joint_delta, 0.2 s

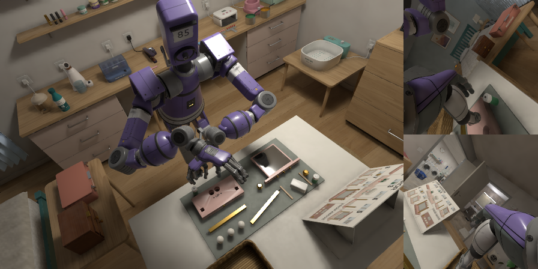R joints 83 52 -48 123 39 -63 33, 565 -134 338, 51 7 -86, 76 43 49, 96, tips 15 -12 123, 21 106 124, 4 106 125, -13 107 122. L joints 85 15 -89 109 43 -44 -1, 378 -191 119, 34 -22 -91, 13 97 -19, 46, tips 15 -16 124, 24 -77 126, 6 -77 125, -10 -40 66. Torso joints 459. Base. Camera 935 -371 1087, -60 26 -75, 55 82 -15

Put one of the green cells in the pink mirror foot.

R500500500500500501500500t500500500i500500500m500500500r500500500 L518446465444552525434501t500500500i500500500m500500500r500500500 B500500500
